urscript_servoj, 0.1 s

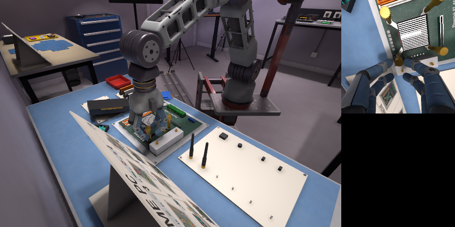R joints 45 32 82 0 65 -166, 756 -440 81, 1 0 -100, -51 86 0, 22, tips 18 -19 146, 18 19 147, -18 18 146, -18 -18 146. Torso joints 260. Base. Camera 1159 -365 439, -81 -1 -59, -1 100 -1
servoj([0.7899, 0.5635, 1.4349, 0.0079, 1.1365, -2.9013])
rq_move(211)
set_thumb([0.018, -0.019, 0.146])
set_index([0.018, 0.019, 0.147])
set_middle([-0.018, 0.018, 0.146])
set_ring([-0.018, -0.018, 0.146])
set_torso([0.260])
set_base([0.000, 0.000, 0.0000])

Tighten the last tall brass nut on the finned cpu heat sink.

servoj([0.7902, 0.5582, 1.4492, 0.0079, 1.1276, -2.8930])
rq_move(229)
set_thumb([0.018, -0.015, 0.146])
set_index([0.018, 0.014, 0.147])
set_middle([-0.018, 0.015, 0.146])
set_ring([-0.018, -0.014, 0.147])
set_base([0.000, 0.000, -0.0003])
